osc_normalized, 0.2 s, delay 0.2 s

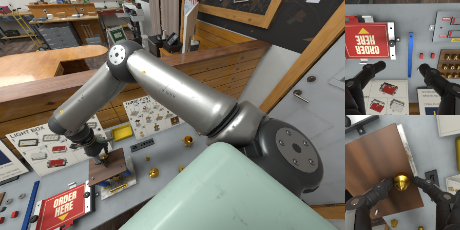R 524 75 196, 0 0 -100, 86 -50 0, 31, tips 0 -25 145, 23 101 131, 0 23 147, -23 96 135. L 513 500 262, 0 0 -100, 33 94 0, 55, tips 0 37 145, 23 -102 129, 0 -36 147, -23 -103 129. Base. Camera 117 -46 787, 51 -42 -75, -63 -77 0

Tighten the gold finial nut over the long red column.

[0.001, -0.002, 0.000, -0.002, 0.002, -0.020, 0.69, 0.000, -0.022, 0.000, 0.000, 0.000, 0.000, 0.000, -0.011, 0.000, 0.000, 0.000, 0.000, 0.000, 0.000, 0.000, 0.000, 0.000, 0.000, 0.12, 0.000, 0.000, 0.000, 0.000, 0.000, 0.000, 0.000, 0.000, 0.000, 0.000, 0.000, 0.000, 0.000, 0.000, 0.000]
